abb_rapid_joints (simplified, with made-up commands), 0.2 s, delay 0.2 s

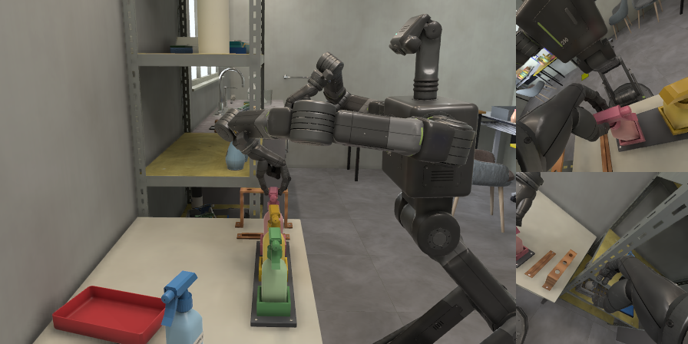R joints 93 68 -49 136 86 -104 63, 342 -258 340, 0 1 -100, 100 0 0, 27, tips 15 26 125, 24 68 125, 7 68 125, -10 40 66, -22 39 59. L joints 102 12 -106 65 139 -104 -116, 425 52 195, -8 5 -100, 98 17 -7, 21, tips 10 -28 124, 24 -62 125, 7 -65 126, -10 -43 56, -22 -42 51. Torso joints 291. Base. Camera 443 1217 564, 2 -96 -26, -100 -3 0
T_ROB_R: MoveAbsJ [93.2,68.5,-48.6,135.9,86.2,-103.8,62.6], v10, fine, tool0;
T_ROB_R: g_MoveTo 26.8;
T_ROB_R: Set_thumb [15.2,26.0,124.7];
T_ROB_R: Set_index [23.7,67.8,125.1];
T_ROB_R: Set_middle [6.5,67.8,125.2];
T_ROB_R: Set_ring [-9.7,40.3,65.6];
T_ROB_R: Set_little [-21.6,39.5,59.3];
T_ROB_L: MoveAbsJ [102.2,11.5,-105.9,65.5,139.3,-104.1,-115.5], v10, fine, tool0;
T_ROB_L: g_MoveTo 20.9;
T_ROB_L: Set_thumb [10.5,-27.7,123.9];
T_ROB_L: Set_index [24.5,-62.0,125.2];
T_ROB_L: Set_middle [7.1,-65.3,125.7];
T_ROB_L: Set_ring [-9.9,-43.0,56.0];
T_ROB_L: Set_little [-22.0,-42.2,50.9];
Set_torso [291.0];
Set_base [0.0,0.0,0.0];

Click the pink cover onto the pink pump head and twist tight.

T_ROB_R: MoveAbsJ [93.3,68.5,-48.6,135.9,86.3,-103.8,62.6], v10, fine, tool0;
T_ROB_R: g_MoveTo 27.1;
T_ROB_R: Set_thumb [15.2,26.4,124.6];
T_ROB_R: Set_index [23.4,67.9,125.9];
T_ROB_R: Set_middle [6.4,68.3,125.1];
T_ROB_R: Set_little [-21.4,39.4,59.0];
T_ROB_L: MoveAbsJ [103.4,11.5,-104.8,65.0,140.0,-105.7,-114.7], v80, fine, tool0;
T_ROB_L: g_MoveTo 26.8;
T_ROB_L: Set_thumb [10.4,-25.1,123.9];
T_ROB_L: Set_index [24.5,-64.5,125.2];
T_ROB_L: Set_middle [7.3,-67.9,125.7];
T_ROB_L: Set_ring [-10.0,-43.3,56.0];
T_ROB_L: Set_little [-21.6,-42.2,50.8];
Set_base [0.1,0.1,0.0];
